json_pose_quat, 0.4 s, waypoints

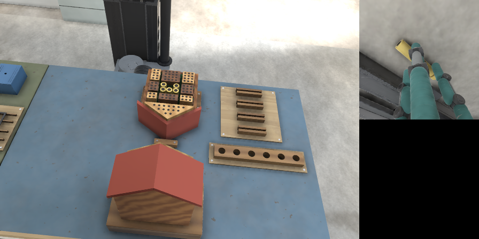R 193 488 44, 0 -1 -100, 100 -8 0, 46. Base. Camera 1179 281 1666, -58 0 -81, -8 100 6
{"arm": {"position": [0.193, 0.488, 0.044], "rotation": [0.003, 0.733, 0.680, -0.004], "gripper": 0.046}, "base": [0.000, 0.000, 0.000]}

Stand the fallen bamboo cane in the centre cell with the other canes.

{"arm": {"position": [0.193, 0.488, 0.020], "rotation": [-0.001, 0.731, 0.683, -0.004]}}
